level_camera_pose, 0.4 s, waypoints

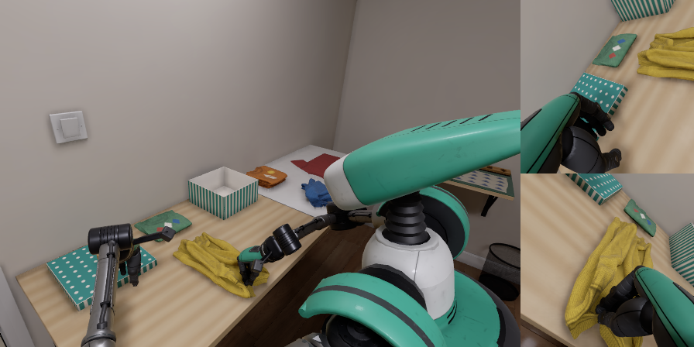R -5 632 626, 0 100 1, -81 0 59, 0, tips 14 41 125, 22 50 125, 4 50 125, -13 47 121, -28 49 109. L -290 530 531, 0 100 1, 37 1 -93, 26, tips 15 -26 124, 21 -67 125, 4 -68 125, -13 -67 122, -28 -70 109. Base. Camera 648, 2 41 91, 100 -5 0
R499658407500600501419500559000t500500500i500500500m500500500r500500500l500500500 L427633383500600501537501407026t500500500i500500500m500500500r500500500l500500500 B500500500

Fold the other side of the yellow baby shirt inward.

R498654407500600500420500560000t508544472i496475487m501486492r500501500l500501500 Li500499500
